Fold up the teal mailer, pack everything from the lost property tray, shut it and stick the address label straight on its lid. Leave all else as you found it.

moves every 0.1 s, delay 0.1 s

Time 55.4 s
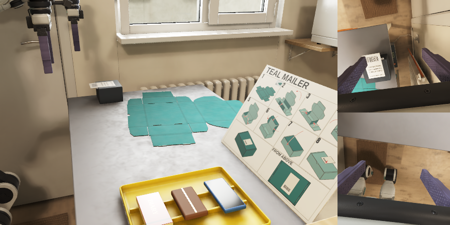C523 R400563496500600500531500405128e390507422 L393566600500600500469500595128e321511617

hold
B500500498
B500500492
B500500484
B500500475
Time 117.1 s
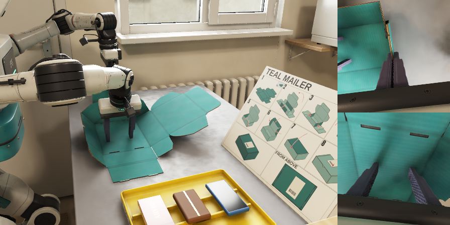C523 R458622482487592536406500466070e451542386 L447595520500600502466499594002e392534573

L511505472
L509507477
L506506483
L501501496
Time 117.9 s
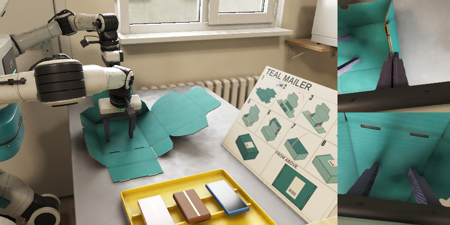C523 R458622482487592536406500466070e451542386 L448595516500600501466500594002e397534567

L489505531500499500523
L493505520
hold
L500500501501500501500
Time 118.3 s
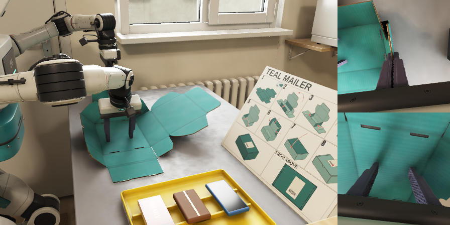C523 R458622482487592536406500466070e451542386 L445596526501600499466501594002e389537576

hold
hold
L501500501500500500515
L500492504e496493501
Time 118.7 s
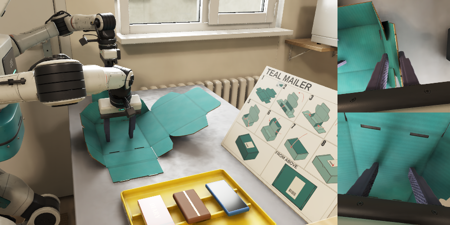C523 R458622482487592536406500466070e451542386 L445596526500600500466500594035e389536576

R500508498 L499482506500499500511
R500497498 L500472500499496501500
R502484496500501500486 L502469492498492501503
R513470490505501501500e492493481 L504479481496482502500
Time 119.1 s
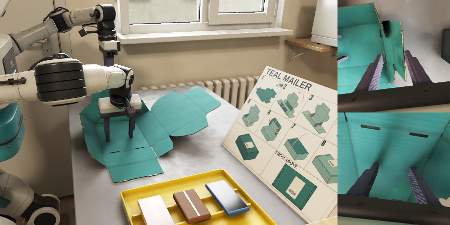C523 R458621481487593535406500466070e450541386 L445587527500600499462501593054e388533576

R525465480509501501471 L505494472493471504503
R533469474511501501500 L507503467491467504500
R536477471511502502467 L507505466491466504504e507499492
R538489470511502502500 L507507469491466504500e505499494
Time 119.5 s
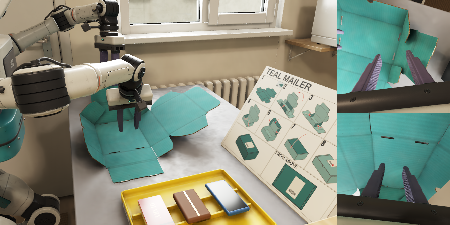C523 R470607472487587548405503468030e446541374 L447584514498599488427507568061e392531571

R540499469511501502486 L508510472492467504503
R541505468510501502500 L507516477492467504500
R541507469510502501488 L506522481491466503504
R542510473510502501500 L505526486491466503500
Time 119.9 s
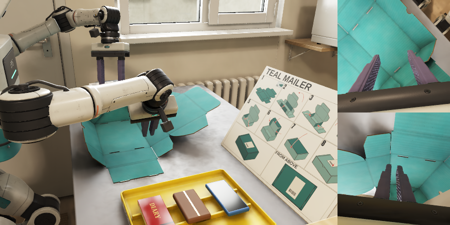C523 R487606458485577562404505471002e442549366 L450590503501597475403507522068e394531569

R544514480508501501500 L505528489491467503500
R544522494505501500500 L505532491492470503500e495510510
R540526506 L504535494493475503500e497510507
R524518508 L502541496496486502500e501515505
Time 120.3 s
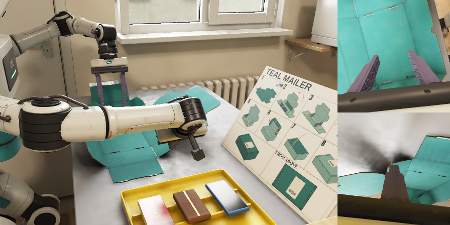C523 R506614451485570570404506473000e447558372 L452603498511593466404502474068e392536573

L501545499499496500503e504520503
R502501501 L500537499e504516501
L499527500500500500500
R500500501 L500519501
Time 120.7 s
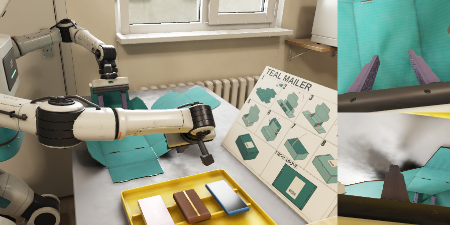C523 R510617453486570570404507473000e450560380 L453620497513593465406500466068e393543574

L500513500
hold
L499510501
hold
